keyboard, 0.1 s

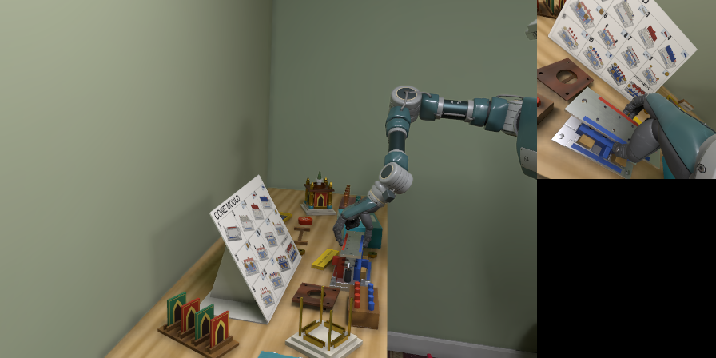R 261 506 1340, 0 100 0, -98 0 22, 51, tips 16 13 124, 24 79 125, 7 79 126, -10 43 56, -22 42 51. Base. Camera 617, 1 24 97, 100 -3 0

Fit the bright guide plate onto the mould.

> a1 f4 w2 q1 x14
